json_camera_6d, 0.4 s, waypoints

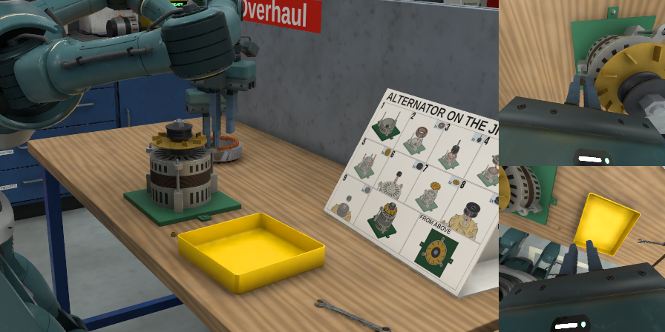R -48 -75 1223, -1 95 31, 92 13 -36, 18. L -85 -54 1494, -1 95 31, -97 7 -25, 9. Base. Camera 547, 1 -95 -31
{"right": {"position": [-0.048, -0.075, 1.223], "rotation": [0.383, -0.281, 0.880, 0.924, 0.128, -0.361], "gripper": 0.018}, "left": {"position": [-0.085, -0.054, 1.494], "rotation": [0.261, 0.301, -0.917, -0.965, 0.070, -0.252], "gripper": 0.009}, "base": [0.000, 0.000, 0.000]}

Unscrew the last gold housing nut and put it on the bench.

{"right": {"position": [-0.048, -0.075, 1.223], "rotation": [0.383, -0.281, 0.880, 0.924, 0.129, -0.361], "gripper": 0.018}, "left": {"position": [-0.085, -0.055, 1.495], "rotation": [0.525, 0.275, -0.806, -0.851, 0.156, -0.501], "gripper": 0.000}, "base": [0.000, 0.000, 0.000]}
